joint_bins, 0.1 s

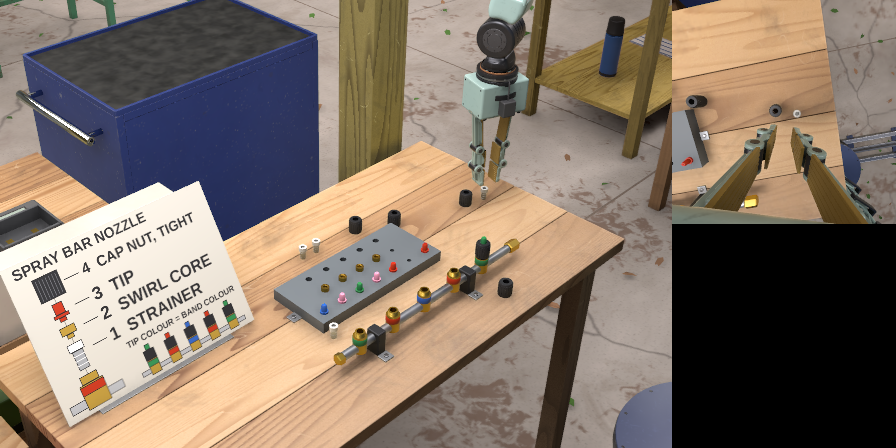R joints 21 44 124 4 12 38, 612 -215 103, 0 1 -100, -89 -46 -1, 30. Torso joints 249. Base. Camera 890 1667 1248, 3 -82 -57, -100 -4 0

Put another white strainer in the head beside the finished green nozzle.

131 131 127 128 127 110 43 128 128 128 128
